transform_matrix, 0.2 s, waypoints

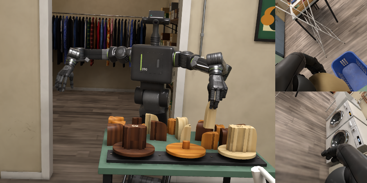R 425 -419 262, 0 0 -100, 100 1 0, 96, tips 15 -12 123, 21 106 124, 4 106 125, -13 107 122, -28 104 102. L 639 440 309, 1 -3 -100, -96 -29 0, 38, tips 16 -18 124, 24 -71 125, 7 -71 125, -10 -42 56, -22 -42 51. Base. Camera 2021 497 623, -94 -28 -20, -29 95 5
right matrix: -0.008 1.000 0.000 0.425 1.000 0.008 -0.003 -0.419 -0.003 0.000 -1.000 0.262; gripper: 0.096; thumb: 0.015 -0.012 0.123; index: 0.021 0.106 0.124; middle: 0.004 0.106 0.125; ring: -0.013 0.107 0.122; little: -0.028 0.104 0.102
left matrix: 0.291 -0.957 0.009 0.639 -0.956 -0.291 -0.027 0.440 0.029 0.000 -1.000 0.309; gripper: 0.038; thumb: 0.016 -0.018 0.124; index: 0.024 -0.071 0.125; middle: 0.007 -0.071 0.125; ring: -0.010 -0.042 0.056; little: -0.022 -0.042 0.051
base: 0.000 0.000 0.000

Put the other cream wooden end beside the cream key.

right matrix: -0.007 1.000 0.000 0.425 1.000 0.007 -0.001 -0.419 -0.001 0.000 -1.000 0.262
left matrix: 0.322 -0.947 0.006 0.641 -0.947 -0.322 -0.019 0.447 0.019 0.001 -1.000 0.304; gripper: 0.023; thumb: 0.019 -0.062 0.108; index: 0.021 -0.049 0.118; middle: 0.005 -0.048 0.116; ring: -0.011 -0.043 0.056
